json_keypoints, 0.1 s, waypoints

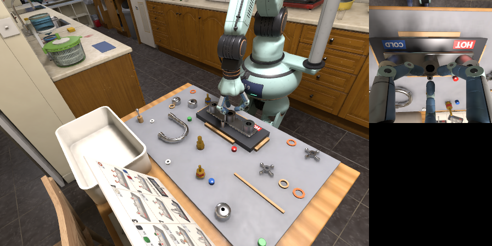R 399 131 960, 2 3 -100, 49 87 4, 29, tips 0 -23 133, 20 11 133, -19 11 132. Base. Camera 893 545 1472, -41 -63 -66, -77 62 -12
{"arm": {"points": [396.6, 126.9, 1080.2, 387.1, 109.4, 959.3, 411.2, 152.3, 961.2], "thumb": [0.0, -22.8, 132.9], "index": [19.6, 11.1, 132.6], "middle": [-19.4, 11.4, 132.2]}, "base": [0.0, 0.0, 0.000]}

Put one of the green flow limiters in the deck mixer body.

{"arm": {"points": [396.9, 127.0, 1079.8, 387.2, 109.2, 959.0, 411.6, 152.7, 960.9], "thumb": [0.0, -23.4, 133.0], "index": [19.6, 10.9, 132.9], "middle": [-19.5, 11.5, 132.2]}, "base": [-2.0, 8.9, 0.000]}
